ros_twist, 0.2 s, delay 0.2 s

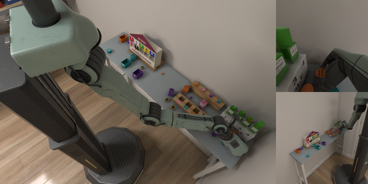R 710 -417 25, 50 3 -87, 5 -100 0, 20, tips 20 28 149, 20 81 150, 8 52 86, -14 49 77. Base. Camera 89 -443 1008, 21 51 -83, 91 -40 -2

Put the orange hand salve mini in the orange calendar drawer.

twist: {linear: {x: -0.044, y: 0.108, z: 0.127}, angular: {x: 0.00, y: 0.00, z: -0.13}}
gripper: {position: 0.005}
thumb: {thumb_x: 0.000, thumb_y: 0.000, thumb_z: 0.000}
index: {index_x: 0.000, index_y: 0.000, index_z: 0.000}
middle: {middle_x: 0.000, middle_y: 0.001, middle_z: -0.011}
ring: {ring_x: 0.000, ring_y: 0.005, ring_z: -0.014}
cmd_vel: {linear: {x: 0.000, y: 0.000}, angular: {z: 0.00}}
